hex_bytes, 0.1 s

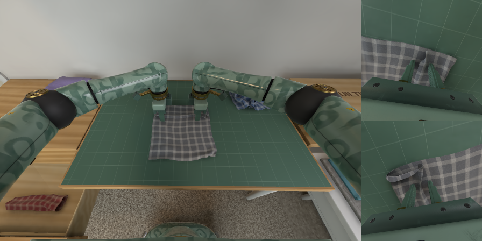R 74 466 401, -1 100 0, 0 0 -100, 31. L -82 467 401, 0 100 1, 0 -1 100, 34. Base. Head 0 52. Camera 1282, 0 78 62, 100 0 0

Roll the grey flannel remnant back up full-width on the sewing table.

800800800800800800B818008097FE800800800B04800800800800800
